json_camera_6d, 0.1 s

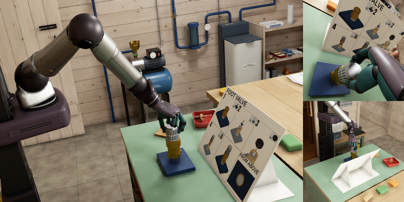R 81 111 1371, 11 91 40, 98 -4 -17, 41, tips 14 17 124, 24 73 125, 6 73 125, -10 42 56, -22 42 51. Camera 805, -12 -91 -39
{"arm": {"position": [0.081, 0.111, 1.371], "rotation": [0.142, -0.408, 0.902, 0.984, -0.045, -0.175], "gripper": 0.041, "thumb": [0.014, 0.017, 0.124], "index": [0.024, 0.073, 0.125], "middle": [0.006, 0.073, 0.125], "ring": [-0.010, 0.042, 0.056], "little": [-0.022, 0.042, 0.051]}}

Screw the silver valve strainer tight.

{"arm": {"position": [0.081, 0.111, 1.372], "rotation": [0.674, -0.360, 0.645, 0.729, 0.183, -0.660], "gripper": 0.027, "thumb": [0.019, 0.057, 0.111], "index": [0.021, 0.053, 0.120], "middle": [0.006, 0.054, 0.118], "ring": [-0.010, 0.042, 0.056], "little": [-0.021, 0.041, 0.051]}}
